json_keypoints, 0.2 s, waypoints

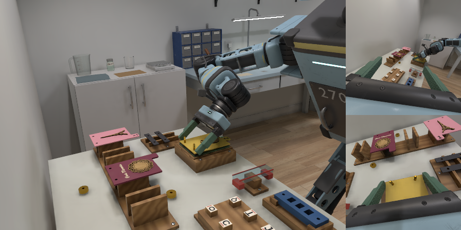R 529 -193 63, 79 1 -62, 1 -100 0, 99. L 433 292 285, 47 -87 -13, -88 -45 -17, 110. Base. Camera 890 516 451, -37 -86 -35, -91 42 -6
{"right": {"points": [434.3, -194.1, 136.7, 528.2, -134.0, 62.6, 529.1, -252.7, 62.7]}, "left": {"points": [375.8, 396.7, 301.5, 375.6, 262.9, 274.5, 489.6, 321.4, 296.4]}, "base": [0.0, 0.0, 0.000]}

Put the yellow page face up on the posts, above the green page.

{"right": {"points": [434.3, -194.1, 135.8, 528.1, -128.4, 61.7, 529.2, -258.4, 61.8]}, "left": {"points": [376.0, 396.7, 301.5, 375.7, 262.9, 274.5, 489.7, 321.4, 296.4]}, "base": [-0.2, -0.2, 0.000]}
